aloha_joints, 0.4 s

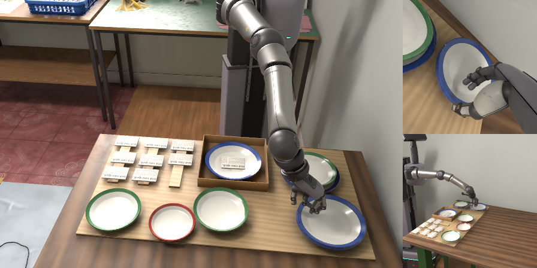R joints 94 -9 -28 37 -112 56 92, 646 -86 63, -6 -10 -99, 50 86 -12, 34, tips 13 16 105, 20 62 106, 5 63 105, -8 34 55. Torso joints 742. Base. Camera 1228 -450 796, -77 13 -62, 16 99 1
[1.642, -0.161, -0.488, 0.641, -1.963, 0.972, 1.609, 0.42, 0.013, 0.016, 0.105, 0.020, 0.062, 0.106, 0.005, 0.063, 0.105, -0.008, 0.034, 0.055, 0.742, 0.000, 0.000, 0.000]

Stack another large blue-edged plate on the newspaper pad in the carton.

[1.585, -0.149, -0.494, 0.578, -1.965, 0.962, 1.621, 0.42, 0.013, 0.016, 0.105, 0.020, 0.062, 0.106, 0.005, 0.062, 0.106, -0.008, 0.034, 0.055, 0.741, 0.000, 0.000, 0.000]
